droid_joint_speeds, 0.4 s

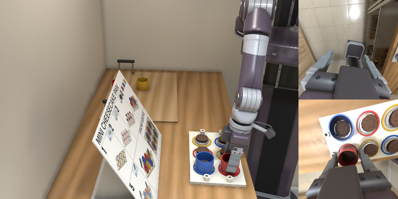R joints -4 58 28 64 -13 30 92, 531 -182 909, 2 -11 -99, -97 -23 0, 68. L joints 4 27 13 106 0 33 -4, 442 213 1093, 0 0 -100, 0 -100 0, 94. Torso joints 862. Base. Camera 1437 -150 1594, -84 -28 -47, -32 95 0

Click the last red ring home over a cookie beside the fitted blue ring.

[0.06, -0.48, 0.04, 0.33, 0.04, 0.11, 0.04, 0.28, 0.00, 0.00, 0.00, 0.00, 0.00, 0.00, 0.00, 0.00, 0.000, 0.000, 0.000, 0.000]
